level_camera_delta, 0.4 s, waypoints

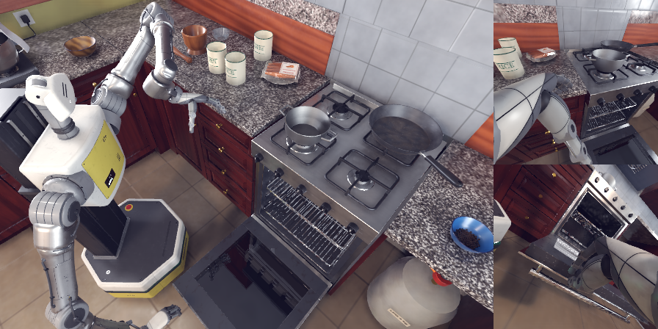R -340 1458 269, 44 82 37, 63 -57 52, 5, tips 17 40 134, 25 61 135, 7 62 135, -11 62 132. L -147 727 803, 40 82 -41, -71 1 -70, 104, tips 7 27 125, 24 -128 124, 6 -129 125, -11 -130 121. Camera 1732, 0 78 63, 100 0 0

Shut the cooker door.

R501602500500500500499t500500499i500500500m500500500 L499603500500500500500t500501500m501500500
